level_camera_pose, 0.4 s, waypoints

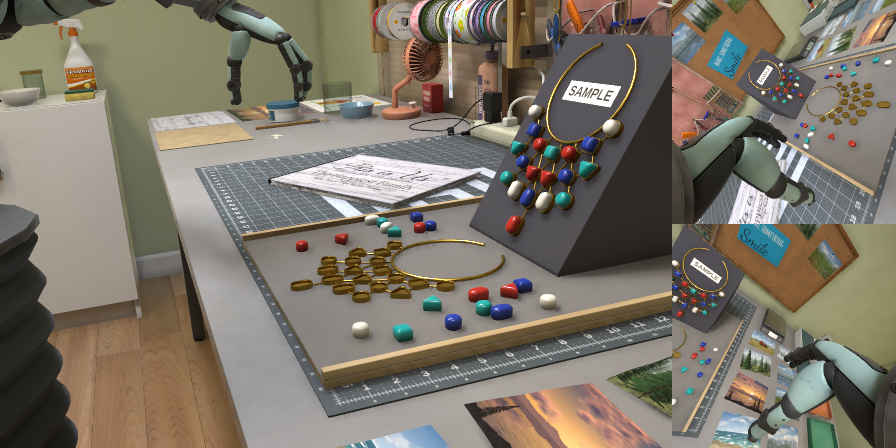R 23 -40 451, 0 100 0, 100 0 -10, 81, tips 13 -10 103, 18 89 104, 3 90 105. L -92 96 858, 0 100 0, -100 0 10, 67, tips 13 1 105, 18 -79 106, 3 -79 105. Camera 286, -2 30 95, 100 7 0
R506490363500600500600500490081t500500500i500500500m500500500 L477524464500600500400500510067t500500500i500500500m500500500

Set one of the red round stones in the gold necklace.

L481535451500600500400500508034t500482500i500517500m500519500
